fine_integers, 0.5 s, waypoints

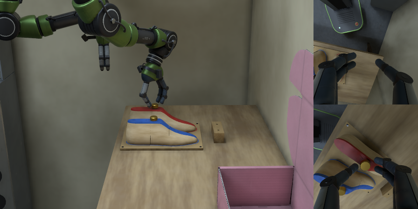R 485 19 120, 6 2 -100, 94 34 7, 36, tips 0 -26 145, 12 28 147, -12 27 146. L 362 237 225, -1 -1 -100, 28 96 -1, 44, tips 0 31 146, 12 -30 146, -12 -30 147. Base. Camera -96 -1433 669, 35 87 -34, 92 -38 -2
48521,1883,11953,17759,25398,813,3606,0,-2566,14451,1151,2775,14677,-1152,2725,14619,36172,23693,22494,-4468,-31038,148,4425,0,3118,14583,1152,-2996,14642,-1152,-3037,14651,0,0,0

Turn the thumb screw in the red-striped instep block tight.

48569,1934,12153,1023,31074,1008,3712,0,-2694,14493,1152,2669,14676,-1151,2712,14651,36171,23686,22484,-4468,-31036,145,4452,0,3173,14535,1151,-3036,14626,-1152,-3006,14660,1,-5,-1
